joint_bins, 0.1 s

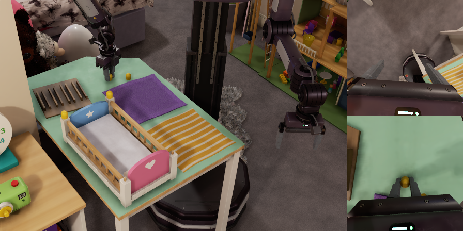R joints -2 64 -120 83 31 -20 36, -92 -405 755, 1 0 -100, -84 54 0, 22. L joints 0 0 6 93 2 -93 -8, 450 264 909, 0 -1 -100, 0 -100 1, 110. Torso joints 916. Base. Camera 1531 -169 1964, -75 2 -66, 0 100 4

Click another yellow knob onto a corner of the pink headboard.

131 135 128 138 127 126 124 0 128 128 128 128 128 128 128 255 128 128 128 128
